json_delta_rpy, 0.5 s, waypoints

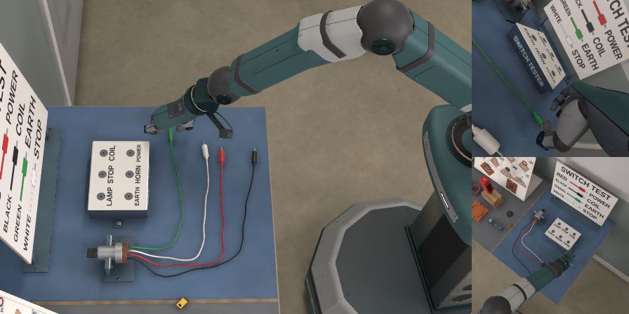R 686 -198 889, 0 -26 -97, 100 2 0, 15, tips 17 26 106, 17 68 108, 6 43 75. Camera 773 669 2285, -14 -48 -87, -98 17 6

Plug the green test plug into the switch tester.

{"arm": {"position": {"x": 0.7, "y": -1.0, "z": -34.3}, "rotation": {"roll": 0.0, "pitch": -0.1, "yaw": 0.0}, "thumb": {"thumb_x": 0.1, "thumb_y": -0.1, "thumb_z": 0.0}, "index": {"index_x": 0.0, "index_y": 0.1, "index_z": 0.0}, "middle": {"middle_x": 0.0, "middle_y": 0.0, "middle_z": 0.2}}}
